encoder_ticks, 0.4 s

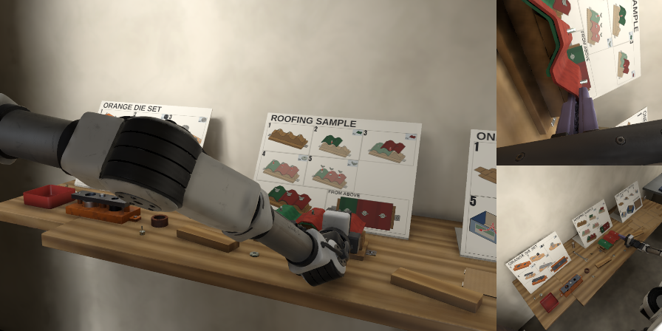R joints 84 88 -126 74 61 37 121, 808 -418 70, 98 16 -6, 6 0 100, 2. Torso joints 676. Base. Camera -45 -685 396, 84 50 -22, 52 -86 3
3005,3052,615,2888,2743,2474,3425,2,676,0,0,2048

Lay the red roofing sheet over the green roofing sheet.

3007,3066,613,2899,2743,2459,3433,0,676,0,0,2048
